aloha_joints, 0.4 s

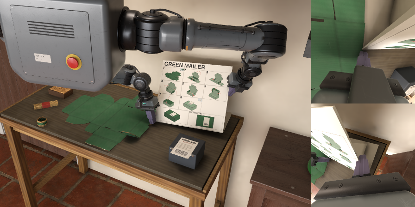R joints 87 82 -117 89 -31 15 -94, 491 -500 210, 42 33 -84, 32 -93 -20, 0. L joints 31 -14 -44 46 -51 -58 75, 423 -159 37, -4 -26 -96, -30 -92 26, 0. Torso joints 571. Base. Camera -844 -468 927, 83 19 -52, 24 -97 2
[0.542, -0.242, -0.760, 0.804, -0.882, -1.010, 1.305, 0.00, 1.523, 1.423, -2.047, 1.561, -0.546, 0.269, -1.640, 0.00, 0.571, 0.000, 0.000, 0.000]

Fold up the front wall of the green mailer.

[0.528, -0.234, -0.798, 0.785, -0.824, -0.963, 1.276, 0.05, 1.525, 1.427, -2.047, 1.574, -0.553, 0.272, -1.642, 0.00, 0.570, 0.000, 0.000, 0.000]
